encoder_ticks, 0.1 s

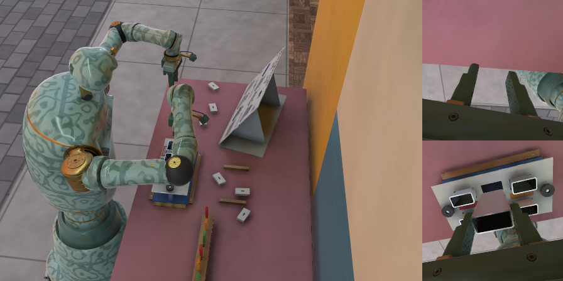R joints 113 19 -82 108 -118 121 62, 415 -30 1022, -1 0 -100, -21 -98 0, 49. L joints 95 80 -70 124 143 -129 -110, 397 368 979, -1 0 -100, -36 -93 0, 39. Torso joints 246. Base. Camera 386 -1251 2244, 8 70 -71, 100 -10 1
3329,2264,1119,3280,710,3422,2754,49,3131,2953,1255,3454,3677,583,794,39,246,0,0,2048

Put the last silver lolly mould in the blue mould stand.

3295,2269,1103,3299,688,3395,2776,39,3124,2907,1229,3431,3628,620,982,42,246,0,0,2048
